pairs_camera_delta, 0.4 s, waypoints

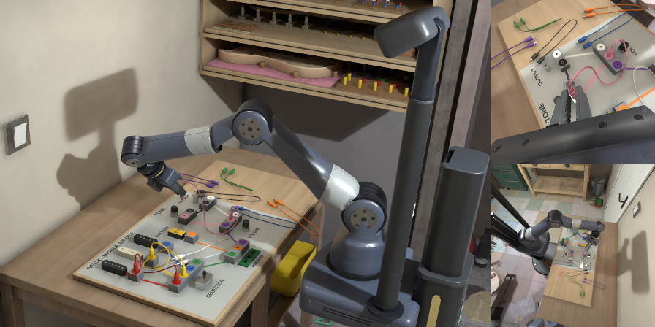R -192 81 1932, 46 51 73, 72 26 -64, 11. Base. Camera 1035, 5 -90 -43

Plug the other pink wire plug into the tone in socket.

position x=+3 y=+31 z=+18 rotation rx=+9.5 ry=+2.7 rz=-2.4 grip=-11 | base forward=+0 left=+0 turn_left=+0.0
